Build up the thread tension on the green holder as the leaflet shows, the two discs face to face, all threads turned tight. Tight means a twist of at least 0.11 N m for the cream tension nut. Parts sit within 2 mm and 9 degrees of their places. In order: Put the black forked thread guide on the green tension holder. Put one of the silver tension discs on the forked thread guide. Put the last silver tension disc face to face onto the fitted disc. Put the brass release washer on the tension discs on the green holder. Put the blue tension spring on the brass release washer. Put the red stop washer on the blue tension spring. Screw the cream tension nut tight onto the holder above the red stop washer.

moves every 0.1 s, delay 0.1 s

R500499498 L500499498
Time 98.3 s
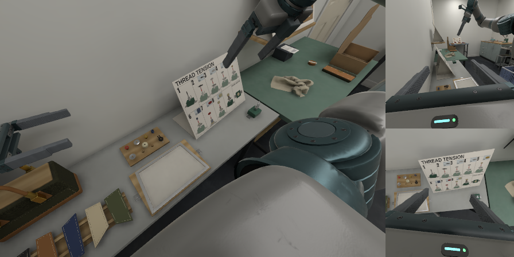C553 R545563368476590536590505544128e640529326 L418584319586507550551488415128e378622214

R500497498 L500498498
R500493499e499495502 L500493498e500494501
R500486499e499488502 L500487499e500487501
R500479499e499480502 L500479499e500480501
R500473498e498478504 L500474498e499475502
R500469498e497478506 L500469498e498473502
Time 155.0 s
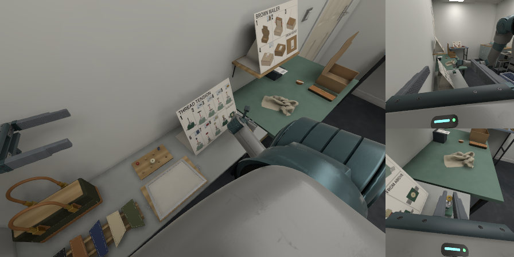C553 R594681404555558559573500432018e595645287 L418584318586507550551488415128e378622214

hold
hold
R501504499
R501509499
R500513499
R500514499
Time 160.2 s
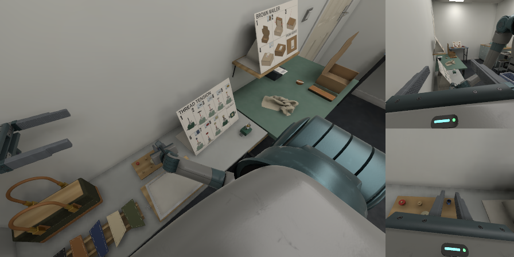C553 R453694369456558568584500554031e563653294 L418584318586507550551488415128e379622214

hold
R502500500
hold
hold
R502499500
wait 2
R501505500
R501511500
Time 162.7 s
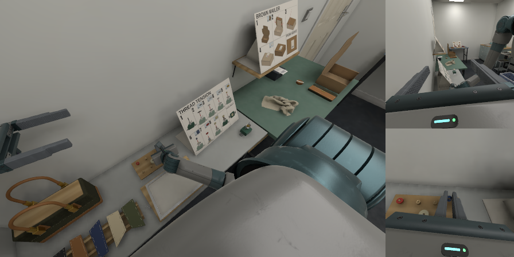C553 R453696370456558568584500554014e562653293 L418584318586507550551488415128e379622214

R501482500
R501489500
hold
hold
hold
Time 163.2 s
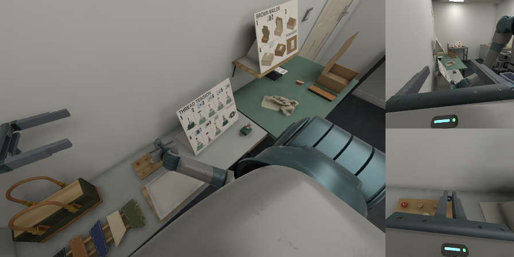C553 R453690370456558568584500554014e563653295 L418584318586507550551488415128e379622214

R508497497500502500500
R518493493500504500500
R533488488500508500500e515501476
R545483484501511501500e521501468
R555480480501514500500e525500461
R561478479501515500500e527498459
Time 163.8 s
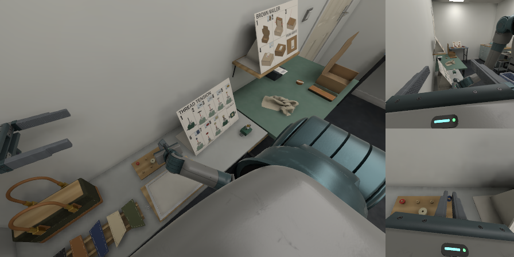C553 R463686366461559571588500548014e569653288 L418584318586507550551488415128e379622213

R564477479500516500500e527496458
R566477479500516500500e526494457
R566478480500517500500
R567478483501517499500
R569480490501518499500
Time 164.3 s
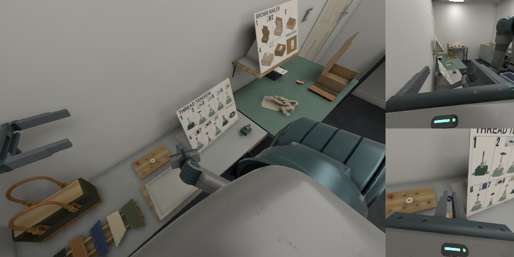C553 R490677357478559578596501527014e582651270 L418584318586507550551488415128e379622214

R571482497501519499500
R572486508501520500500
R571490517500520500500
R568494526500520500500
R565497532500520499500e505498507
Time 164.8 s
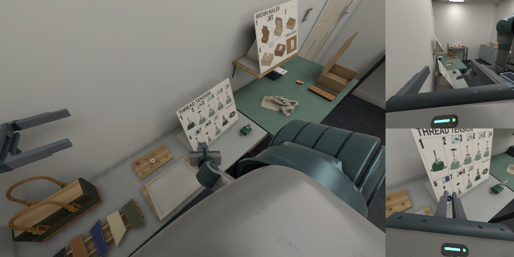C553 R520669357500558581600501500014e592646260 L418584319586507550551488415128e378622214

R563499537501519499500e501501512
R561500539501519499500e500502517
R560500540500519500500e500502522
R560500540500519500500e499502525
R560501539500518500500e499502527
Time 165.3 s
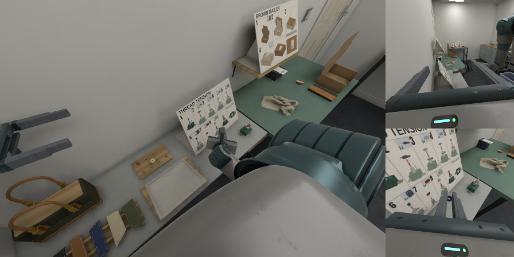C553 R548669373524558578596500471014e595645265 L418584319586507550551488415128e378622214

R560501539500518500500e499502529
R559500539500518500500e498501531
R558500538500518500500e496500533
R557500537500517500500e496500533
R554502535500516500500
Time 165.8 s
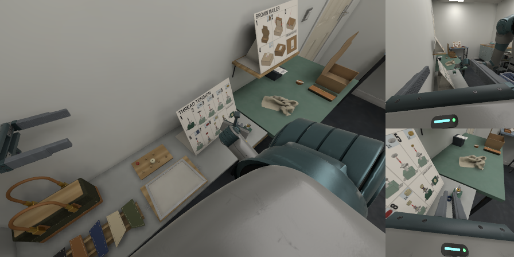C553 R574670390544558569584500446014e595646277 L418584319586507550551488415128e378622214

R546507530500513500500
R536514523500509500500
R523517514
R513514508
R506508502
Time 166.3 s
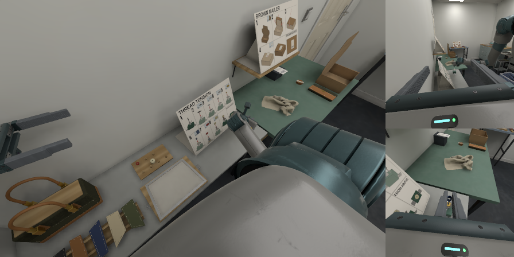C553 R593674403555558559573500432014e594645288 L418584318586507550551488415128e378622213

R502503500
hold
hold
R500499499
hold
hold
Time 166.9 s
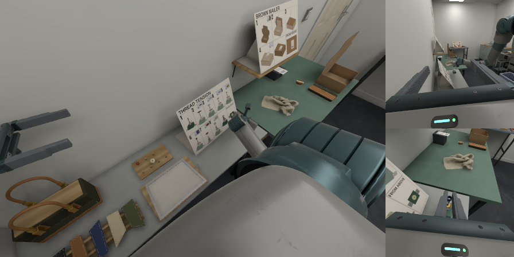C553 R594677404555558559573500432014e595645288 L418584318586507550551488415128e378622213

R500499498
R499499498
hold
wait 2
R500501499
R500504499
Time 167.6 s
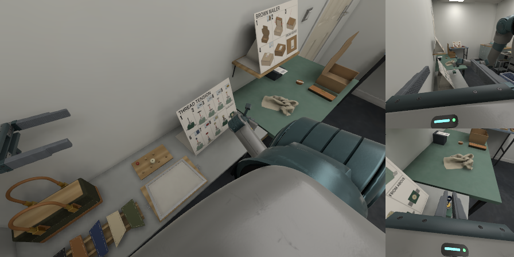C553 R594677404555558560573500432014e595645287 L418584318586507550551488415128e378622214

R500505499
R500505500
R500504500
R500504499
hold
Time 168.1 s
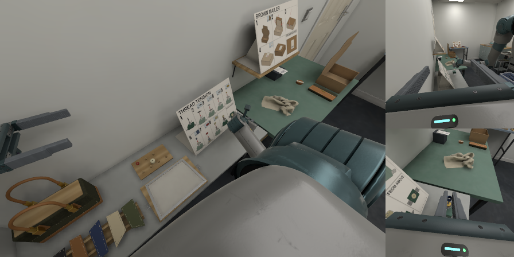C553 R594679404555558560573500432014e594645287 L418584318586507550551488415128e378622214

R501501498
R501500499
hold
hold
R500503499
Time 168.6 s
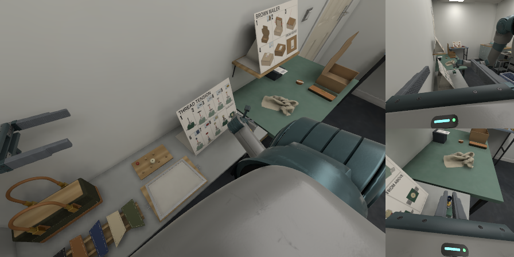C553 R594680404555558559573500432014e594645287 L418584318586507550551488415128e378622214

R500508499
R500511499
R500512499
R500510499
R500507499
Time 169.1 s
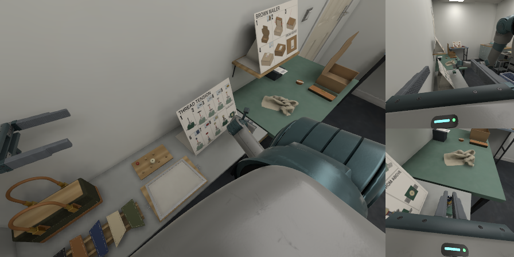C553 R594684404555558559573500432014e593645287 L418584318586507550551488415128e378622214

R500503499
R501501499500501500513
hold
hold
hold
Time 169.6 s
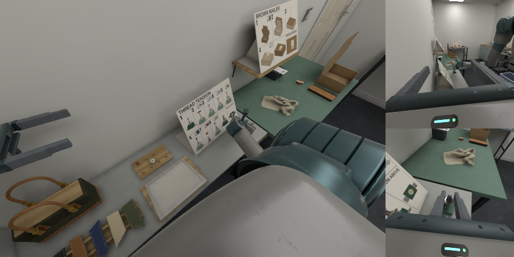C553 R594686404556558559573500431027e592646287 L418584318586507550551488415128e378622214

R500498498
R497493495
R492486491500499500506
R482477483500498500500
R472472476500496500500e494504486
R458478470501492500500
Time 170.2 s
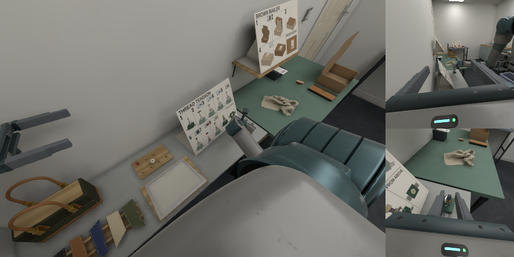C553 R591682401555558560573500432033e593646285 L418584318586507550551488415128e378622213

R448488468501488500500
R442497467500485499500
R439501467500484500500
R439503467500483500500
R438503467500483500500
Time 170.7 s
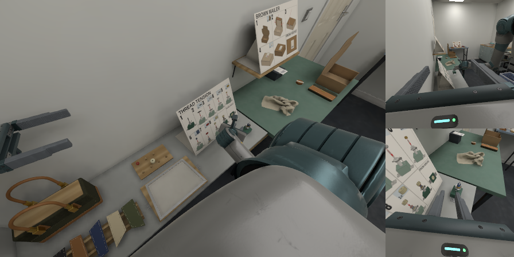C553 R569676388544558568584500446033e591648275 L418584318586507550551488415128e378622214

R438502467500483500500e492502478
R437502466500483500500e490503479
R438502466500483500500e490502480
R438503466500483500500e491502483
R438503467500482501500e491502486
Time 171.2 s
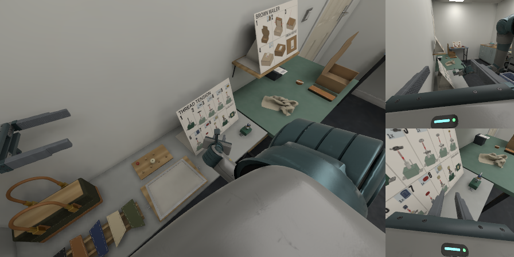C553 R541678373525558577595499469033e587649265 L418584319586507550551488415128e378622214

R437503467500482501500e491503489
R436502469500481501500
R435502471500481500500
R433503475500480500500
R432503478500480501500
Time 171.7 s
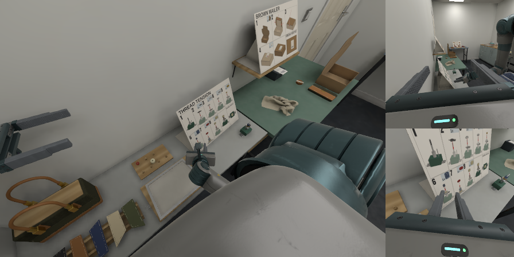C553 R513679359503558581600499496033e583650260 L418584319586507550551488415128e378622214

R430503481500479501500
R429503484500478501500
R428504488500477501500
R428504490500476500500e480506532
R428504492499476500500e478506536
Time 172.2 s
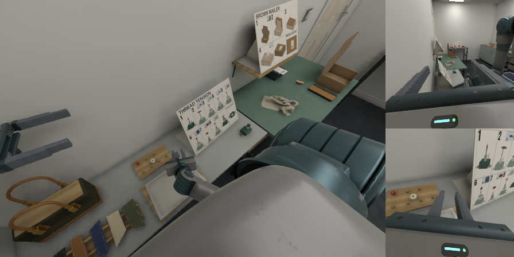C553 R481680351477557579596500528033e575653267 L418584319586507550551488415128e379622214

R428503492499476500500e476504539
R429503492499476501500e475503543
R430504492499476501500
R433509492499478501500
R438515493500482500500
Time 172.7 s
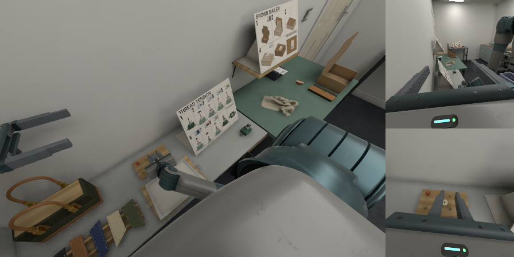C553 R449682347451558566580499560033e564655283 L418584318586507550551488415128e379622214

R450522495500487500500
R463525496499492500500
R478523498499496501500e483500504
R488517498499498501500e488500499
R495510499e494500498
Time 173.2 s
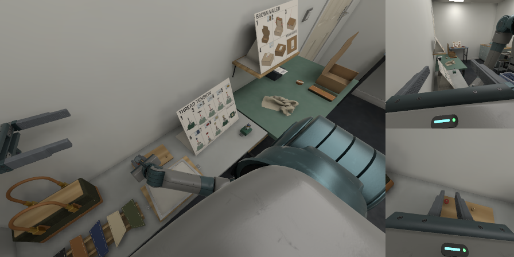C553 R428691345440558556568499573033e552654292 L418584318586507550551488415128e379622213

hold
hold
hold
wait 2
R502499501
hold
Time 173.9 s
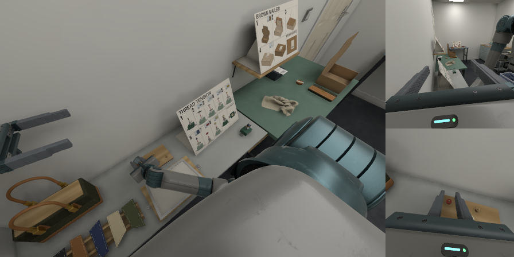C553 R426694345439558555567500574033e551655291 L418584318586507550551488415128e379622214

R502499501
hold
hold
R502505500
R502511500
R501515499
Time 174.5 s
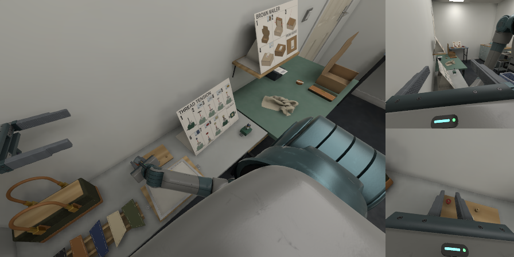C553 R427695345439558555567500574033e551655292 L418584318586507550551488415128e379622214

R501513499
R501508499
hold
R501500500
hold
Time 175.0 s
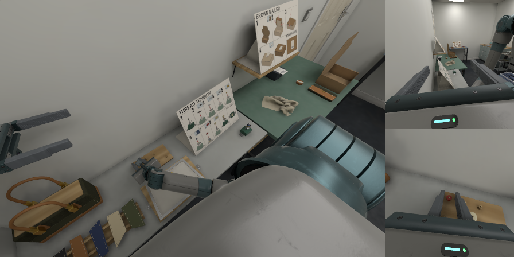C553 R427700345440558555567500574033e551655291 L418584318586507550551488415128e379622214

R501499500500500500468
hold
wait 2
R501497500
R501493500
R501487500
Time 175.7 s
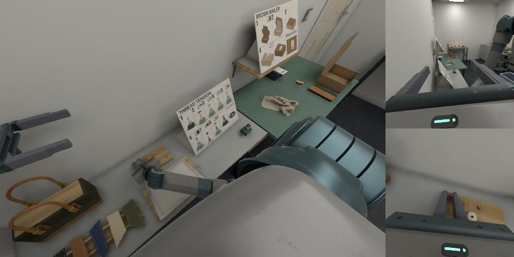C553 R427700345440558555567500574017e551655291 L418584318586507550551488415128e379622214

R501482500
R501481500
R501483500
R501489500
R501493500
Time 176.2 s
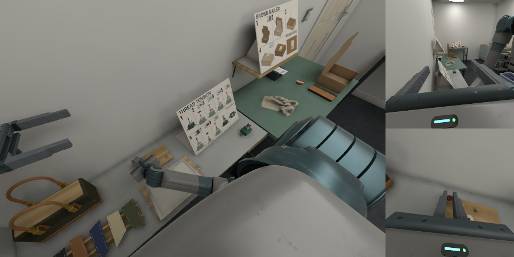C553 R427693345440558555567500574016e551654293 L418584318586507550551488415128e379622214

hold
hold
hold
R509498501500502500500
R519496502500505500500e508502489
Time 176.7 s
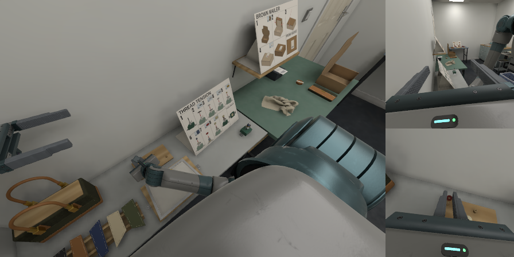C553 R427692345440558555567500574016e551654293 L418584318586507550551488415128e379622214

R535494504500509500500e517503481
R548492506500512500500e524502475
R559490508501516500500e530501472
R565489510501518500500e531499470
R569488511501519500500e531498470
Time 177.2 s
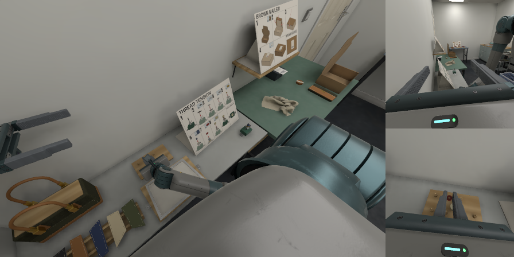C553 R445689348449558564578500562016e560655285 L418584318586507550551488415128e379622214

R570488511501519500500e530497470
R570488510501519500500e529496471
R570488510501519500500e526495472
R571488510500519500500e525493473
R571489510500519500500
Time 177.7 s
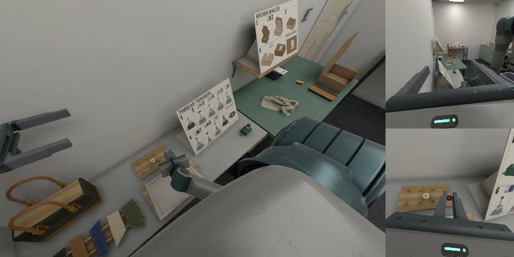C553 R475683352468558575592500538016e574653273 L418584318586507550551488415128e379622214

R571489512500520500500
R570490514501520499500
R569490517501520499500
R569491519501519499500
R568491523500519500500
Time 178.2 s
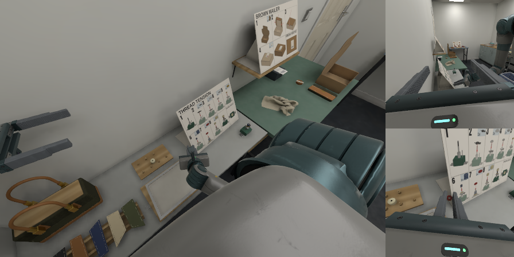C553 R505679358491558581599500511016e585649264 L418584319586507550551488415128e378622214

R567492525500519500500
R564493529500519500500e506498503
R563495530500519499500
R562495532500518499500
R561495533500518499500
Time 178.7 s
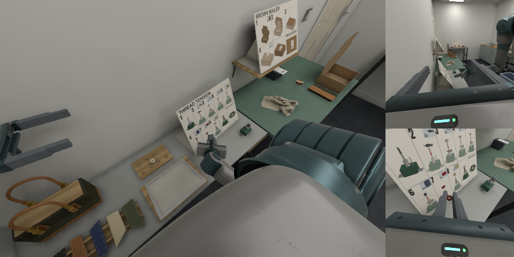C553 R534676370514558580598500483016e591647264 L418584319586507550551488415128e378622214

R561495534500518500500
R561495534500518500500
R561495533501517500500e501500521
R561494533501517500500e500500523
R560494532500517500500e499500525
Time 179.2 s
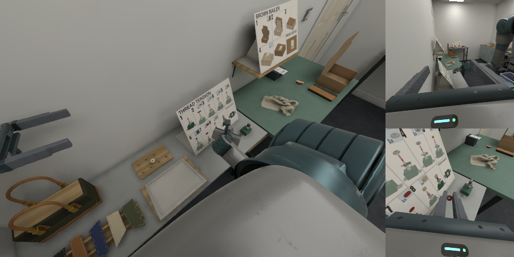C553 R560674385535558574590500457016e593646272 L418584319586507550551488415128e378622214

R559494532500518500500
R558496531500517499500
R555498529500516499500
R546505524500512500500
R535511518500508500500
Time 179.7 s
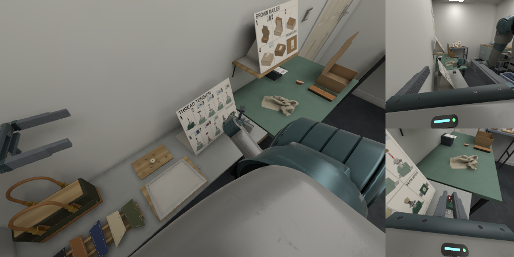C553 R586673399553558563577500436016e593646283 L418584318586507550551488415128e378622214

R523514511500504500500
R513512506
R506508502
hold
hold
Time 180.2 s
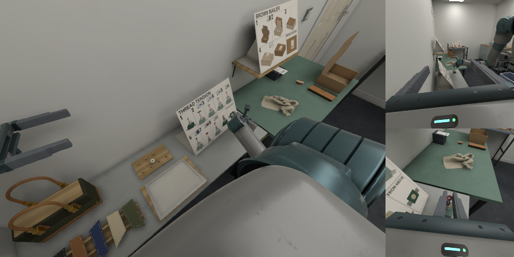C553 R594678404556558560573500432016e594645288 L418584318586507550551488415128e378622214

hold
hold
hold
R499499498
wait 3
R500502499
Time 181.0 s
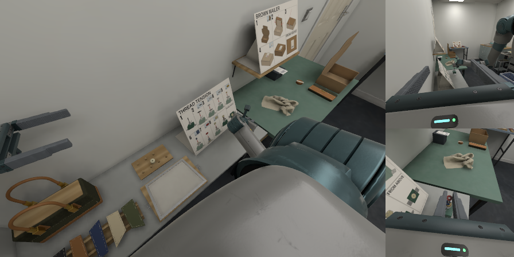C553 R594679404556558560573500432016e594645287 L418584318586507550551488415128e378622214

R500504499
R500506499
R500505499
R500504499
R500503499
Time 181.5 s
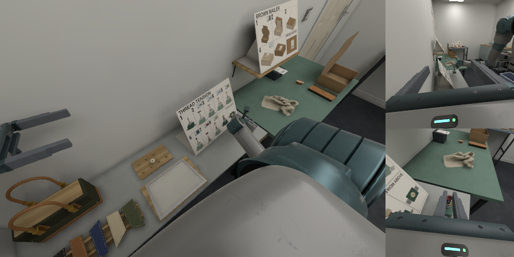C553 R594681404556558559573500432016e594645287 L418584318586507550551488415128e378622214

R500502499
hold
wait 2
R501502499
R501504499
R501506499
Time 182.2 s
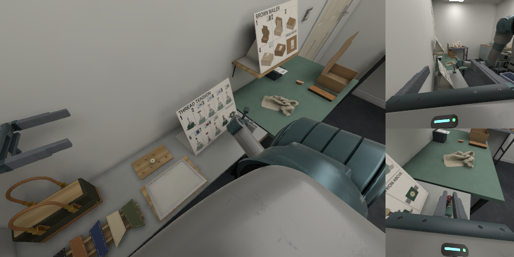C553 R594682404556558560573500432016e594645287 L418584318586507550551488415128e378622214

R500505499
hold
R500501499500500500513
hold
R500499499
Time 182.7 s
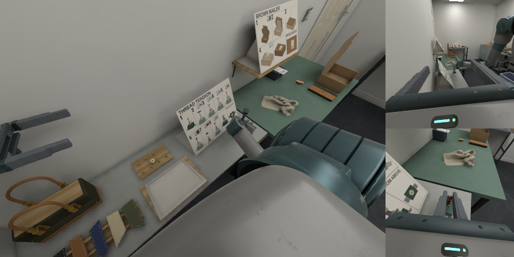C553 R594684404556558560573500432022e593646287 L418584318586507550551488415128e378622214

hold
R500498499
R497493496e495502498
R493486491501500500512
R483477484501499500500
R474472476500497500500
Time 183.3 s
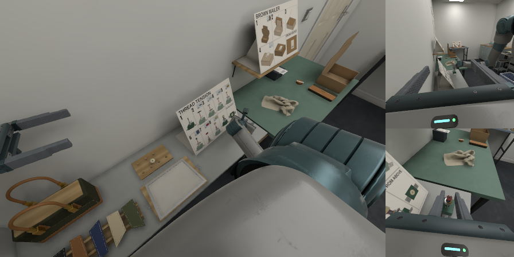C553 R593683403556558560573500432042e592646286 L418584318586507550551488415128e378622213

R461478471500492500500
R451488468500488500500
R444498467500485500500
R441502467500483500500
R441503467500482500500e496502474
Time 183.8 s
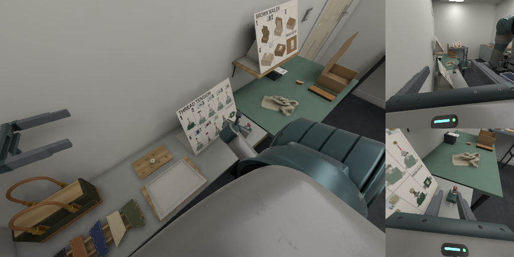C553 R575675391547558566581500442041e592647277 L418584318586507550551488415128e378622214

R440504467500482500500
R440504467500482500500
R439503467500482500500
R439503466500482501500
R439503467500482501500
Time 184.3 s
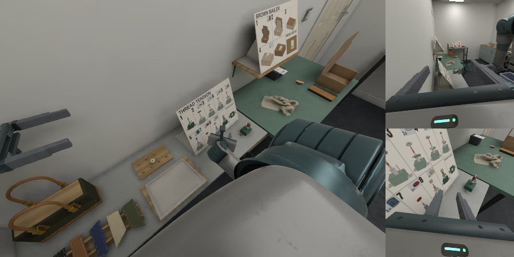C553 R548677377528558577594499466041e590647266 L418584319586507550551488415128e378622214

R440504467500482501500
R440504467500482500500
R439504468499481500500e490503492
R437503470499481500500
R435504474499479501500
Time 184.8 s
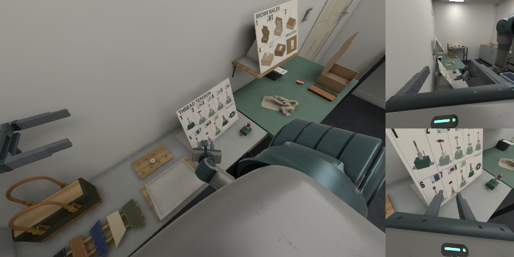C553 R521678362507558581600499492041e588648261 L418584319586507550551488415128e378622214

R433504477500478501500
R433505482500477501500
R432504486500477500500
R433504490500477500500
R434504493499477500500
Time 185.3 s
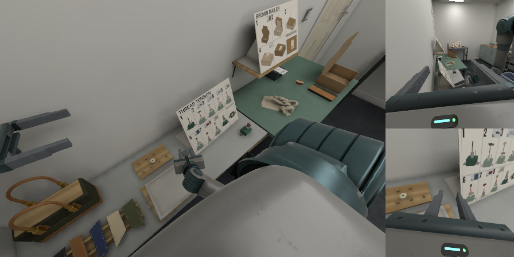C553 R491680353480558579597499525041e582650266 L418584319586507550551488415128e378622214

R435505495499476501500e484504541
R436506497499476501500
R438511497499478501500
R442516498499482500500
R453522498499487500500
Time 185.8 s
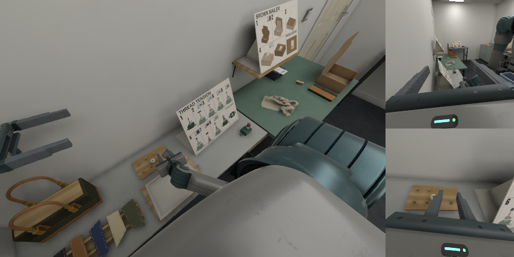C553 R462683350455558567583499556041e574653282 L418584319586507550551488415128e379622214

R465525498500492500500
R479523498
R488516500500498501500
R496509500
hold
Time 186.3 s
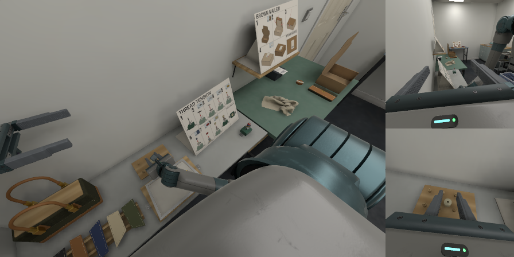C553 R447693349447558562575499566041e566654288 L418584318586507550551488415128e379622214

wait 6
R501499500
hold
hold
R501505500e498501497
R502511500e497501496
